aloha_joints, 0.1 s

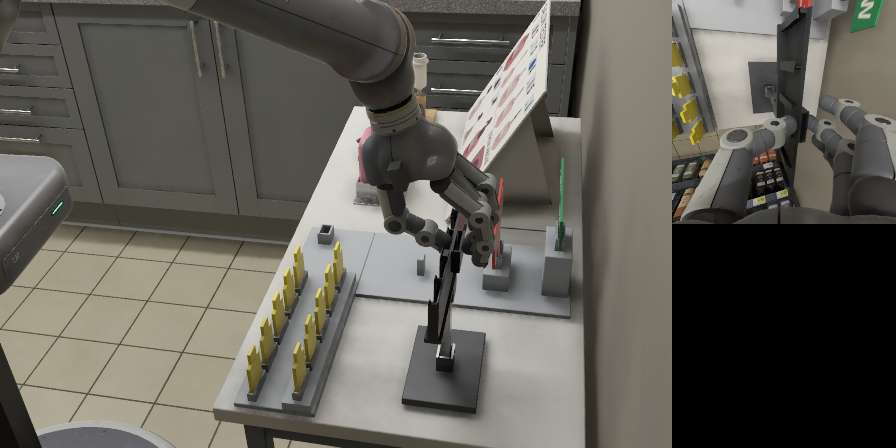R joints 17 35 25 84 -34 57 1, 748 4 222, 28 1 -96, 96 -7 28, 8, tips 0 5 169, 30 54 178, 0 36 180, -30 54 178. Torso joints 737. Base. Camera 813 -834 835, -19 80 -57, 98 19 -6
[0.297, 0.604, 0.436, 1.466, -0.589, 0.993, 0.023, 0.05, 0.000, 0.005, 0.169, 0.030, 0.054, 0.178, 0.000, 0.036, 0.180, -0.030, 0.054, 0.178, 0.737, 0.000, 0.000, 0.000]

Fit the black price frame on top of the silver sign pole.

[0.294, 0.601, 0.434, 1.466, -0.594, 0.999, 0.022, 0.00, 0.000, 0.007, 0.167, 0.030, 0.055, 0.178, 0.000, 0.029, 0.178, -0.030, 0.054, 0.178, 0.737, 0.000, 0.000, 0.000]
